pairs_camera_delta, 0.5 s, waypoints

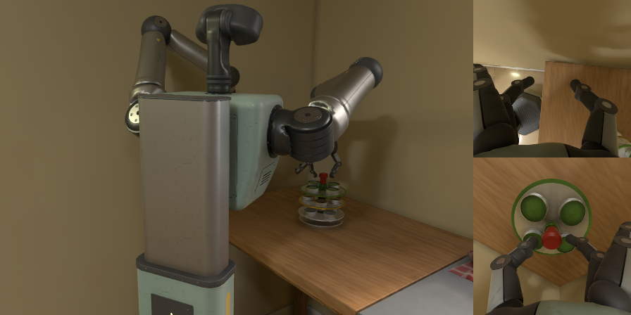R 336 62 1506, -2 98 22, -99 -4 9, 45, tips 0 -32 145, 23 102 130, 0 30 147, -23 100 132. L -112 -60 1548, -30 76 58, 81 -12 57, 59, tips 0 40 145, 23 -101 131, 0 -38 147, -23 -102 129. Base. Camera 582, 1 -98 -22

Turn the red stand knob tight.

R: position x=+1 y=+1 z=+0 rotation rx=+0.8 ry=-60.1 rz=-13.8 grip=+1 thumb thumb_x=+0 thumb_y=-1 thumb_z=+1 index index_x=+0 index_y=+1 index_z=-1 middle middle_x=+0 middle_y=+0 middle_z=+0 ring ring_x=+0 ring_y=+2 ring_z=-2 | L: position x=+0 y=+0 z=+0 grip=+1 thumb thumb_x=+0 thumb_y=+0 thumb_z=+1 index index_x=+0 index_y=-3 index_z=-3 middle middle_x=+0 middle_y=+0 middle_z=+0 ring ring_x=+0 ring_y=+0 ring_z=+0 | base forward=+0 left=+0 turn_left=+0.0
